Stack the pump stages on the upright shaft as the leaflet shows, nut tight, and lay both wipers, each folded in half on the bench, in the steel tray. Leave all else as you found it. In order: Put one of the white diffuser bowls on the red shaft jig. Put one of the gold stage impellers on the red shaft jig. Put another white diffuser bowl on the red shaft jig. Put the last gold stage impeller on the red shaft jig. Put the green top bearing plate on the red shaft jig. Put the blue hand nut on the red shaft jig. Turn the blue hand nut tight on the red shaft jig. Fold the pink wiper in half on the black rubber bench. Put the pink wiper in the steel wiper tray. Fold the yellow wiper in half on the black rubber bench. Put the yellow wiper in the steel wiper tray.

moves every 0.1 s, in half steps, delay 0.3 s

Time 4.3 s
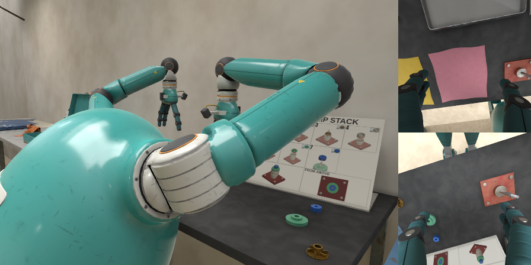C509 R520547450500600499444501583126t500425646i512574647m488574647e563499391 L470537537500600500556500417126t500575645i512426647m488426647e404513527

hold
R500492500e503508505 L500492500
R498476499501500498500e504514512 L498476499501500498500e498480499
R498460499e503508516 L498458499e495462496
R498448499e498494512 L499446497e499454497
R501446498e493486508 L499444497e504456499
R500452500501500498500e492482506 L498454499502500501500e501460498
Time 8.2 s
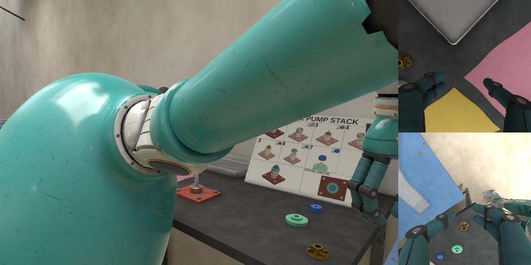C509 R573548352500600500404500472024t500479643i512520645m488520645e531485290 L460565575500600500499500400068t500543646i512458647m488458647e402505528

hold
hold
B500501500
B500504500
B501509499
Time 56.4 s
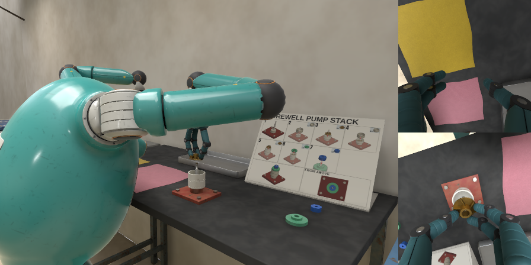C509 R499555479501600500443501582020t500481644i512524647m488511643e539507417 L430547581500600500586500552068t500543645i512458646m488458646e356487571

R502516494
R504532493
R504540495
R501540498t500510497i500488497m500496500
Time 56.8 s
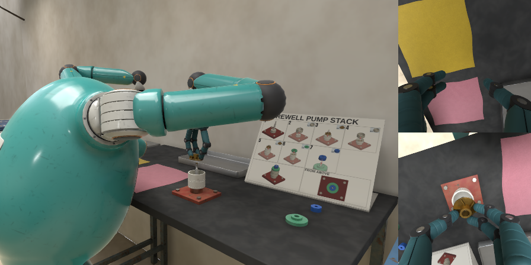C509 R499556479500600500443500582020t500481644i512524647m488511643e539508416 L430547581500600500586500552068t500543645i512458646m488458646e356487571

R500532500t500506499i500493498m500496499
R500522500i500495499m500495499
Rt500505499i500495499m500496499
R498506499i500494499m500496500
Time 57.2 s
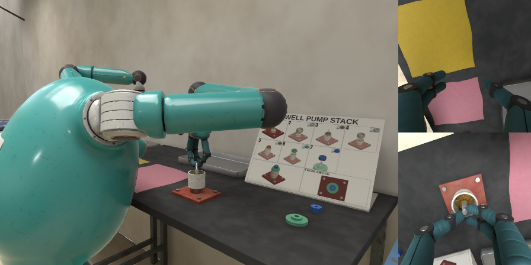C509 R500565478500600500443500582000t500493640i512510643m488507643e540513415 L430547581500600500586500552068t500543645i512458646m488458646e356487571

Rt500505499
Ri500493499m500497500
hold
Rt500495504i500503503m500507504
Rt500474510i500519506m500531509
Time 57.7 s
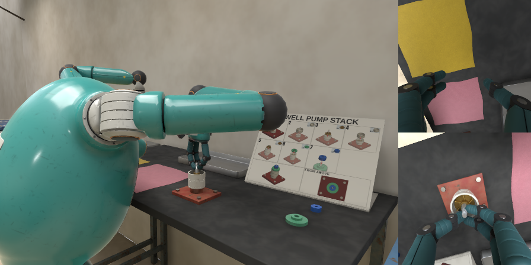C509 R500565478500600500443500582000t500494641i512509644m488504643e540513415 L430547581500600500586500552068t500543645i512458646m488458646e356487571

Rt500451510i500547506m500546508
Rt500442502i500549503m500558501
Ri500544497m500539499
Rt500459496i500527494m500526494
Rt500457493m500513496
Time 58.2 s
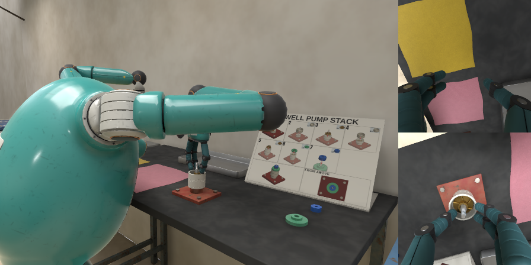C509 R498565479499600501443498582068t500469652i512553652m488555652e540513416 L429547581500600500585500552068t500543645i512458646m488458646e356487571

Rt500452490i500507498
Rt500448486
R518504485t500456489i500496500m500497499
R518480483t500477492i500488500m500489499
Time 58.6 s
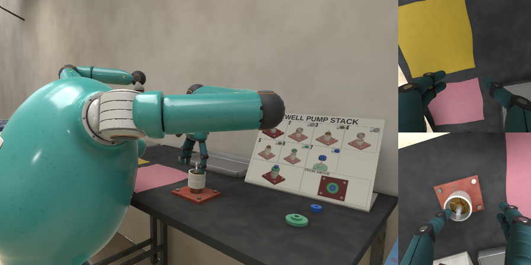C509 R498565480498600502443498582092t500464653i512573647m488573647e540513416 L429547581500600500585500552068t500543645i512458646m488458646e356487571

R518450485t500495495
R533442477t500514499i500490499m500489499e497458463
R557452462499502497500t500511500i500489500m500488500
R581474446i500489500m500488500
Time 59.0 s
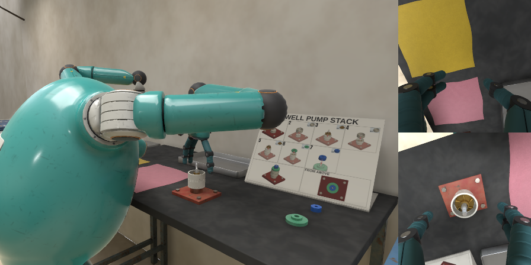C509 R502558477499600500443499582105t500440645i512562647m488562647e540510414 L430547581500600500586500552068t500543645i512458646m488458646e356487571

R593496436500504500500i500488500m500487500
R593512434t500503500i500489498m500488496
R590522437500502500500t500505500i500488494m500488492
R589532441498504499500t500507500i500487488m500486485
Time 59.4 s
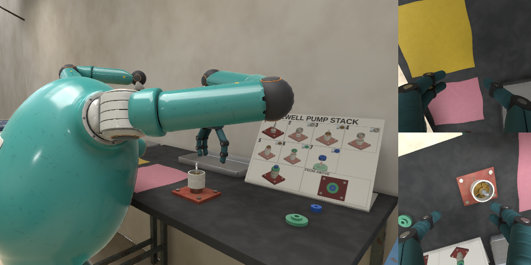C509 R516554467500600500445500583085t500448645i512551647m488550646e539506397 L430547581500600500586500552068t500543645i512458646m488458646e356487571

R586540442t500508496i500487486m500488488
R586544442501502498500t500509492i500489489m500490492
R585544439501504498500t500509490i500497495m500497498e479502449
R584544441t500512487i500498498m500497499e481500460
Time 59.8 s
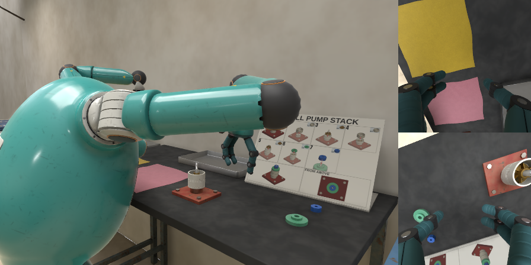C509 R535560454499600500447500585061t500455645i512534636m488532633e535509380 L430547581500600500586500552068t500543645i512458646m488458646e356487571

R584544443499502497500t500510491i500498500
R586544442499504497500t500507495i500497500
R582546443t500501504i500495499m500495499
R568536453t500493504i500499500m500499500
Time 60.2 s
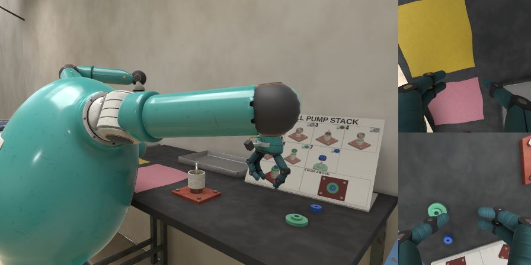C509 R554570442500600500448500586042t500469631i512529630m488527631e531509371 L430547581500600500586500552068t500543645i512458646m488458646e356487571

R549524466500502500500t500499499
R526512483t500502496
hold
R500500500m500501500
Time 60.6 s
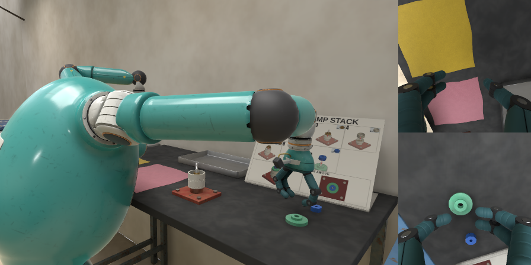C509 R569578431499600500450500587041t500468632i512526630m488525630e530512368 L430547581500600500586500552068t500543645i512458646m488458646e356487571

Rt500502500
R498504499
R492518499
R488534498
R490542499
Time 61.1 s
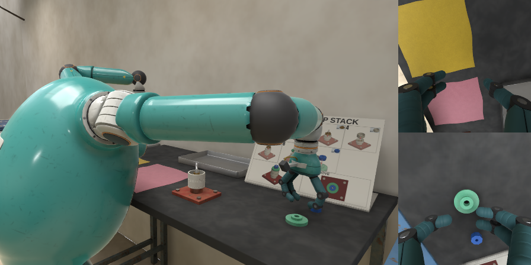C509 R570578431500600500450500587038t500471629i512526630m488526630e530513368 L430547581500600500586500552068t500543645i512458646m488458646e356487571

R492540499
R496530501
R498520499
R500510500
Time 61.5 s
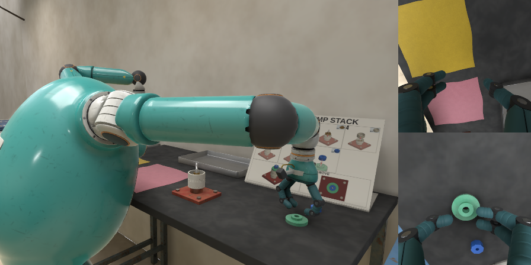C509 R568585431500600500450500587037t500472630i512526630m488526630e530515368 L430547581500600500586500552068t500543645i512458646m488458646e356487571

hold
hold
Rt500505500i500495500m500495500
hold
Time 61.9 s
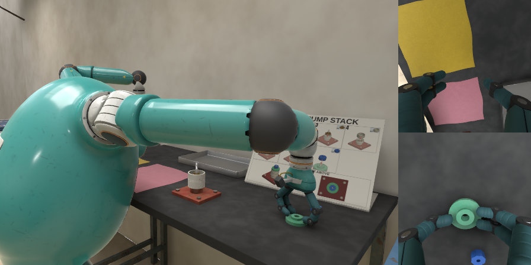C509 R567588431500600500450500587037t500472629i512526630m488526630e530516368 L429547581500600500586500552068t500543645i512458646m488458646e356487571

hold
Ri500496500m500496500
Rt500502501i500496501m500496501
Ri500496501m500496501
Rt500503500i500501500m500495500
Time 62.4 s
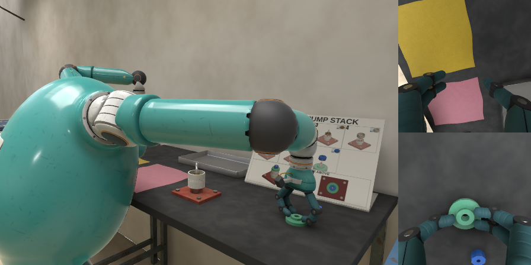C509 R567588431500600500450500587028t500477629i512522630m488522630e530516368 L430547581500600500586500552068t500543645i512458646m488458646e356487571

R501504498t500501500i500502500m500495500
Rt500503499i500497499m500497499
Rt500510495i500489496m500491496
Rt500517490i500484493m500485492
Rt500519489i500484492m500483491
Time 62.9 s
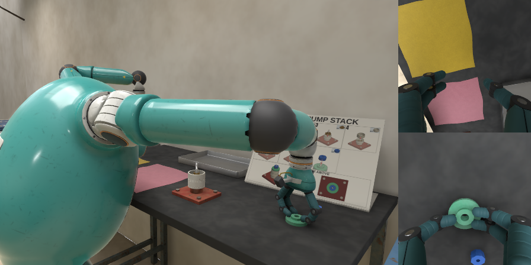C509 R567588431500600500450500587023t500479629i512520630m488518631e530516368 L429547581500600500586500552068t500543645i512458646m488458646e356487571

R501492498t500520488i500483491
R501470498m500482490
R497440503i500482491
R489414507e495460496
R470414520
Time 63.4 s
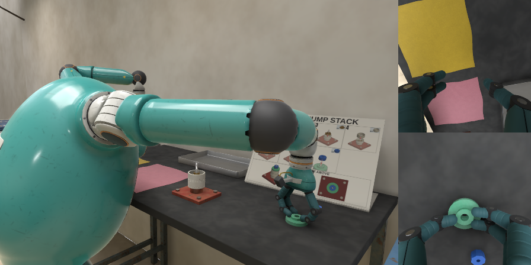C509 R567584430500600500451500587021t500480630i512519630m488517631e530515367 L430547581500600500586500552068t500543645i512458646m488458646e356487571

R448428538
R429450550
R421460554
R419466555
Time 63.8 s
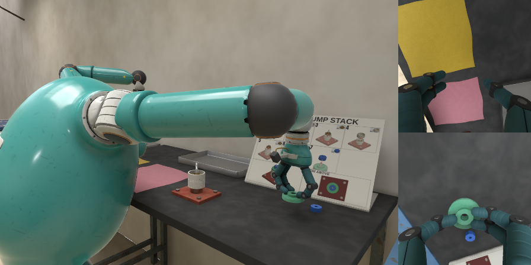C509 R561569435500600500451500587021t500479630i512519631m488517631e529508367 L430547581500600500586500552068t500543645i512458646m488458646e356487571

R419466555
R419466555
R421466556
R418472557e522492556
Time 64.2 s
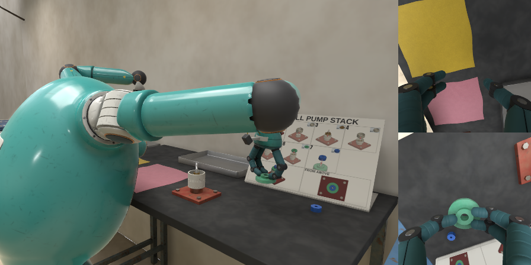C509 R541560448500600500451500587021t500479630i512519631m488517631e532507373 L430547581500600500586500552068t500543645i512458646m488458646e356487571

R416480559e523494566
R416490559e521498576
R416498559e519500578
R416504559
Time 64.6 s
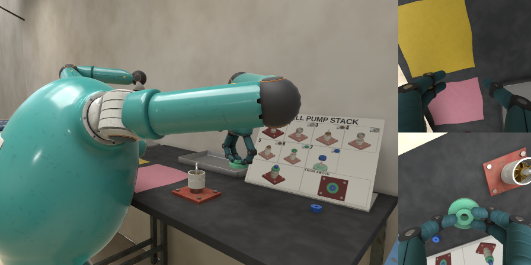C509 R523555460500600500450501587021t500479630i512518631m488517631e536506385 L430547581500600500586500552068t500543645i512458646m488458646e356487571

R416506559
R424508551
R441506540
R464504526
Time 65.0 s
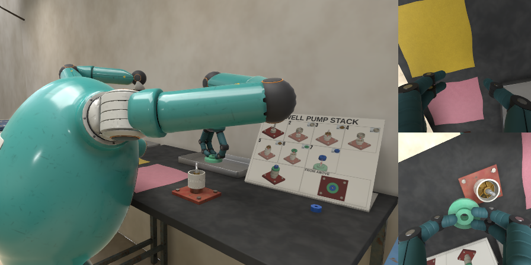C509 R505556472501600499450501587021t500479630i512518631m488517631e539507405 L430547581500600500586500552068t500543645i512458646m488458646e356487571

R484502510
hold
hold
hold
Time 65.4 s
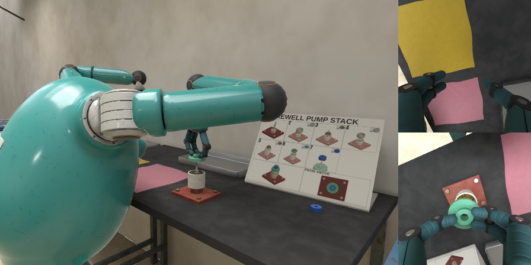C509 R499557477501600499451501587021t500479630i512518631m488517631e539508415 L430547581500600500586500552068t500543645i512458646m488458646e356487571

R499516504
R498534506
R499542504
R502538501502500501500
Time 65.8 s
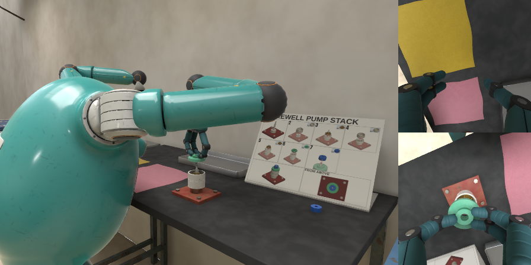C509 R499560477500600500450501587021t500479630i512519631m488517631e539508415 L430547581500600500586500552068t500543645i512458646m488458646e356487571

R501532498
R500526500
R500514500
R500504500
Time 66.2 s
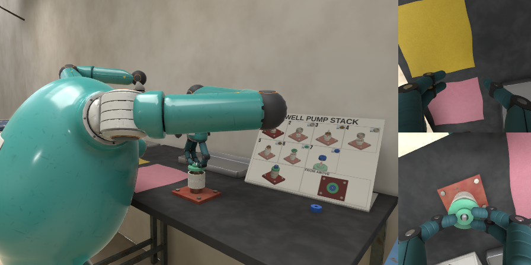C509 R499567477500600500450500587021t500479630i512518631m488517631e540514415 L430547581500600500586500552068t500543645i512458646m488458646e356487571

hold
hold
R500504500500498500500t500511495i500490496m500491496
Rt500499500i500499500m500499500
R500502500t500498500i500501500m500501500
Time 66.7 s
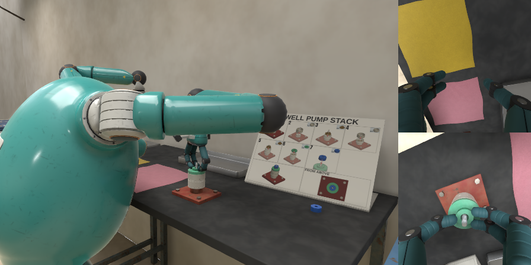C509 R499568477500600500450500587021t500480630i512519631m488517631e540515415 L430547581500600500586500552068t500543645i512458646m488458646e356487571

R500496500t500497500i500503500m500503500
R500478500t500496500i500505500m500505500
R500462500t500493500i500508500m500510500
R500470500t500492501i500509500m500511500
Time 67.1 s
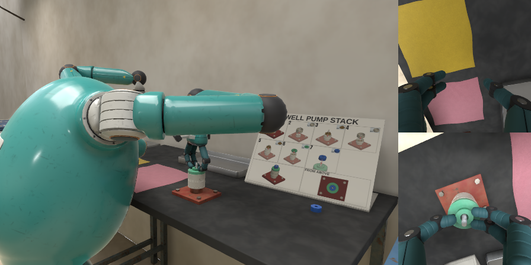C509 R499568477500600500450500586026t500477630i512520631m488519631e540515415 L430547581500600500586500552068t500543645i512458646m488458646e356487571

hold
R501498498t500497500m500504499
hold
Rt500500499
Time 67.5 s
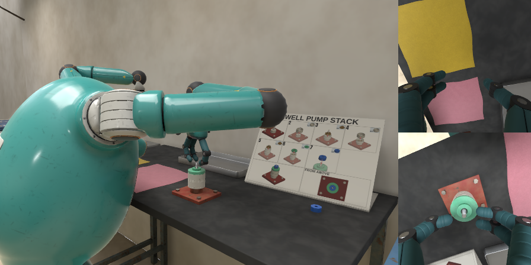C509 R499563477500600500450500586042t500470630i512529631m488529631e540511415 L430547581500600500586500552068t500543645i512458646m488458646e356487571

hold
Rt500499502i500502502m500502502
Rt500490510i500511509m500511510
Rt500474516i500527515m500527516
Rt500467514i500533514m500533514
Rt500471507i500528507m500528507
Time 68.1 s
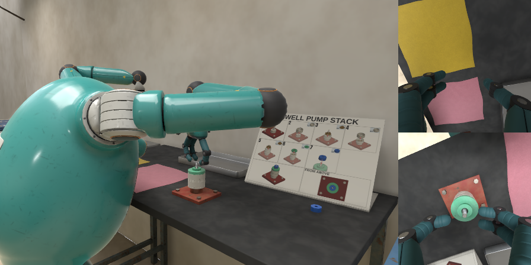C509 R499562477500600500450500586046t500468631i512531632m488531632e540511415 L430547581500600500586500552068t500543645i512458646m488458646e356487571

Rt500481501
Rt500489499i500509499m500510499
Rm500505499
hold
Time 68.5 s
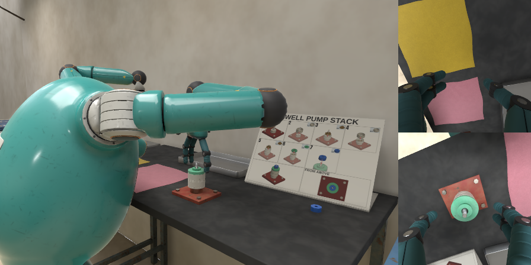C509 R499563477500600500450500586122t500430647i512569647m488569647e540511415 L430547581500600500586500552068t500543645i512458646m488458646e356487571

R502486501500498500500t500509500i500491500m500491500
R504462499500496500500t500512500i500488500m500488500
R526452492500486500500t500511500i500489500m500489500
R561462480498466499500t500508499i500490499m500490499
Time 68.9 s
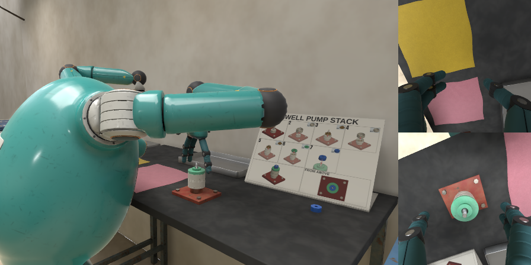C509 R499561477500600500449500586126t500427646i512571647m488571647e540511415 L430547581500600500586500552068t500543645i512458646m488458646e356487571

R588480470498452499500t500507500i500489500m500489500
R599496467500446500500t500506500i500489500m500489500
R602506466501444498500t500506500i500488500m500488500e495504433
R599514467501444498500t500507500i500488500m500488500
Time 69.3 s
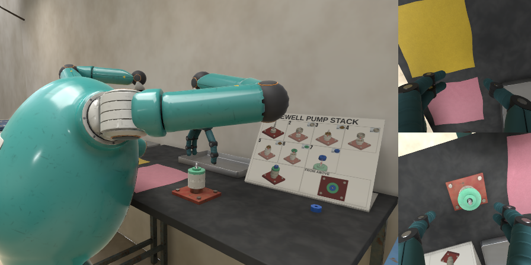C509 R510554474500600500432500573098t500440646i512556647m488556647e540508406 L430547581500600500586500552068t500543645i512458646m488458646e356487571

R599520467499444497500t500508500i500488500m500488500
R597528468499444497500t500508500i500488500m500488500
R597532468501444498500t500509500i500488500m500488500
R595534468501444498500t500509500i500489500m500489500
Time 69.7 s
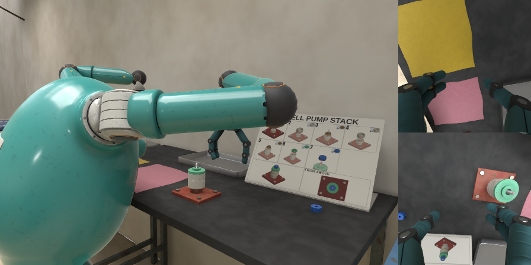C509 R529556468499600500410499544080t500447646i512544647m488544647e539510393 L430547581500600500586500552068t500543645i512458646m488458646e356487571

R595534468499444497500t500509500i500495500m500495500
R594534470499444497500t500510500i500496500m500496500
R594534470501444498500t500512500
R594536470501442498500t500504499i500495499m500495499
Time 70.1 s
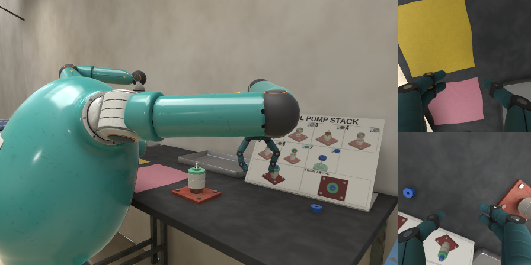C509 R552563460499600500400499499054t500459646i512530647m488530647e537514388 L430547581500600500586500552068t500543645i512458646m488458646e356487571

R594534470499444497500t500513496i500488497m500488497
R594534470499444497500t500504499i500498500m500498500
R582532474501450498500t500512498i500494499m500494499
R563526481501460498500t500498501i500506501m500506501
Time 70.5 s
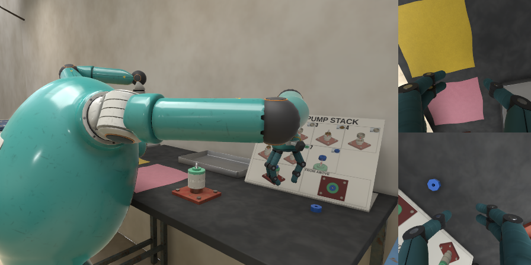C509 R573571454499600500409499459038t500469645i512525646m488525646e538517388 L430547581500600500586500552068t500543645i512458646m488458646e356487571

R540514486499474497500t500497501
R516504495i500506501m500506501
hold
hold
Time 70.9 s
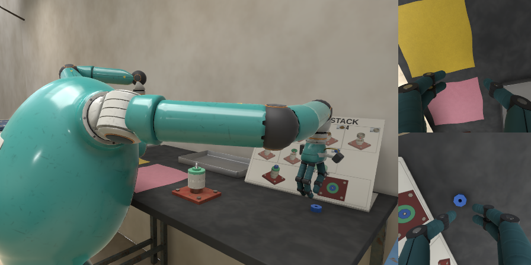C509 R587576449499600500425499434034t500474645i512525646m488525646e539520393 L430547581500600500586500552068t500543645i512458646m488458646e356487571

hold
R502504501500514500500
R502506501502528501500e502496501
R499506502502536501500
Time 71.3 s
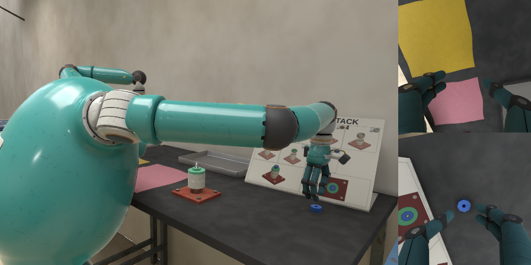C509 R587576449500600500425500434039t500472645i512527647m488528646e539520393 L430547581500600500586500552068t500543645i512458646m488458646e356487571

R500506500500540500500
R502508501500540500500
R502508501500540500500
R500508500500540500500
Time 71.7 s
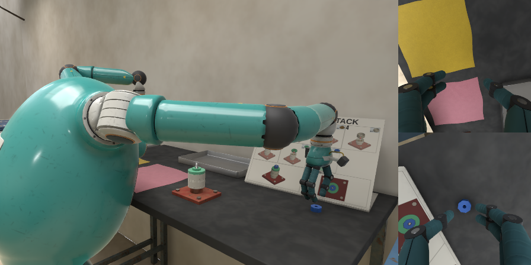C509 R588577449500600500413500451039t500472645i512528647m488528647e539520393 L430547581500600500586500552068t500543645i512458646m488458646e356487571

R500508500500540500500
R500508500500540500500
R502508501500540500500
R502508501500540500500
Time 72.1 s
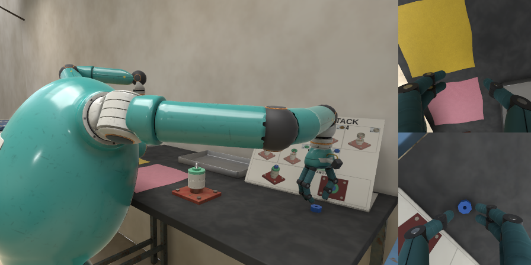C509 R588579449500600500402500479039t500472645i512528647m488528647e539521393 L430547581500600500586500552068t500543645i512458646m488458646e356487571

R502508501500540500500
R500508500500538500500
R500508500500538500500
R499514502500534500500e500500500
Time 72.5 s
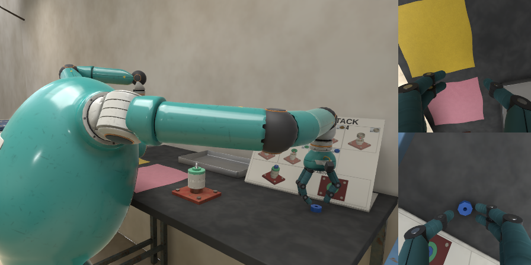C509 R588581449500600500400500509039t500472645i512528647m488528647e539522393 L430547581500600500586500552068t500543645i512458646m488458646e356487571

R500520500502528501500
R500522500500516500500
R500520500
R500512500500500500500
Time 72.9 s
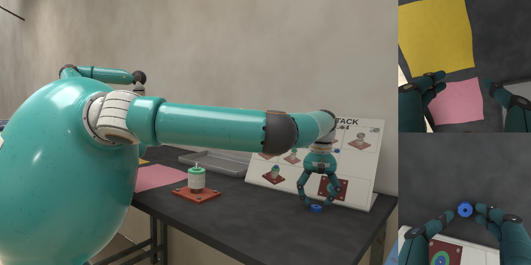C509 R588584449500600500406500535039t500472645i512528647m488528647e539523393 L430547581500600500586500552068t500543645i512458646m488458646e356487571

hold
hold
Rt500503500i500496500m500496500
Rt500511500i500489500m500488500
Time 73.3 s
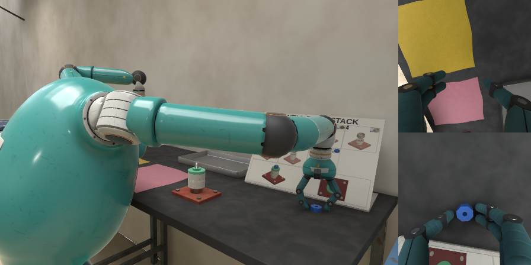C509 R588586449500600500408500540039t500472645i512528646m488528646e539524394 L429547581500600500586500552068t500543645i512458646m488458646e356487571

Ri500489500
Rt500511500i500488500m500488500
Rt500499500i500489500m500498500
Rt500512495i500490496m500491496
